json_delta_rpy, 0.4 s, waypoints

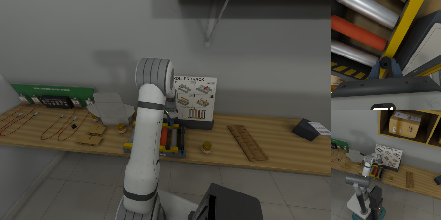R 128 -520 89, -1 0 -100, 69 -72 0, 28. Base. Head -70 39. Camera -48 69 698, 26 -73 -63, -94 -34 0

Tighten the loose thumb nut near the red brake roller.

{"arm": {"position": {"x": 0.8, "y": 0.5, "z": -0.2}, "rotation": {"roll": -0.3, "pitch": -0.4, "yaw": -48.5}, "grip": 0.21}, "head": {"pan": 0.1, "tilt": 0.0}}
